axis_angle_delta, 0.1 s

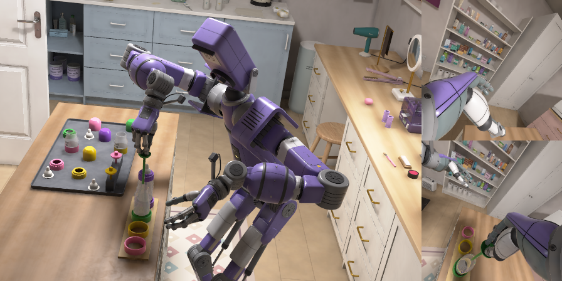R 447 62 281, 0 1 -100, 81 59 0, 5, tips 16 36 124, 23 54 125, 6 57 125, -10 43 56. L 512 380 258, 82 -40 -42, -44 -90 0, 80, tips 15 1 124, 24 -95 126, 6 -94 126, -10 -40 66. Base. Camera 1128 1507 1155, -48 -75 -46, -86 49 10

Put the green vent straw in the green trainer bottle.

right position: 0.0 0.0 -0.7; gripper: 0.0; thumb: 0.1 1.3 -0.4; index: -0.1 -0.4 -0.1; middle: 0.0 -0.7 -0.3; ring: 0.0 -0.1 0.1
left position: 0.0 0.0 0.0; gripper: 8.0; thumb: 0.0 0.0 0.0; index: 0.0 -0.1 0.0; middle: 0.0 -0.1 0.0; ring: 0.0 0.0 -0.1
base: 0.0 0.0 0.0
